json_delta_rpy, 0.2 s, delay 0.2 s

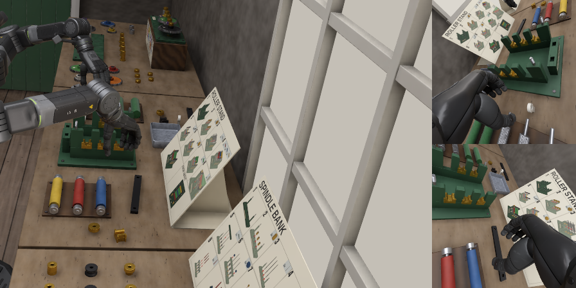R 560 -26 154, -4 1 -100, 44 90 -1, 50, tips 15 14 124, 21 79 126, 4 80 125, -12 80 122, -27 82 109. L 365 392 134, 2 -5 -100, -83 55 -4, 50, tips 15 -14 125, 21 -80 126, 4 -80 126, -12 -80 122, -28 -82 109. Base. Camera 856 -1422 918, -1 90 -45, 98 9 15

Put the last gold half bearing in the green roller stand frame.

{"right": {"position": {"x": 13.8, "y": -39.1, "z": -14.5}, "rotation": {"roll": -0.2, "pitch": -0.2, "yaw": -7.6}}, "left": {"position": {"x": -19.6, "y": 18.2, "z": -9.9}, "rotation": {"roll": 0.5, "pitch": 0.3, "yaw": 8.1}}}
